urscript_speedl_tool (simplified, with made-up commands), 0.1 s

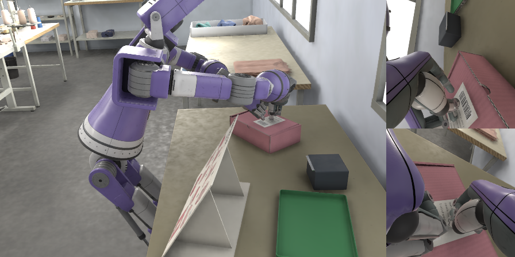R 293 700 1512, -14 99 -8, 13 10 99, 0, tips 19 63 108, 21 43 64, 6 40 64, -10 38 59. L 242 664 1486, 55 80 26, -50 6 86, 4, tips 16 -33 123, 16 -61 124, 6 -44 73, -10 -40 65. Base. Camera 1579, -2 43 90, 100 5 0

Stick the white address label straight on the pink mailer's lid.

right: speedl(in_tool([0.000, 0.000, 0.000, 0.00, 0.00, 0.00]), a=5)
right: rq_move(255)
right: set_thumb([0.000, 0.000, 0.000])
right: set_index([0.000, 0.000, 0.000])
right: set_middle([0.000, 0.000, 0.000])
right: set_ring([0.000, 0.000, 0.000])
left: speedl(in_tool([-0.004, -0.017, 0.048, -0.04, 0.03, 0.15]), a=5)
left: rq_move(239)
left: set_thumb([0.000, 0.000, 0.000])
left: set_index([0.000, 0.000, 0.000])
left: set_middle([0.000, 0.000, 0.000])
left: set_ring([0.000, 0.000, 0.000])
set_base([0.000, 0.000, 0.00])
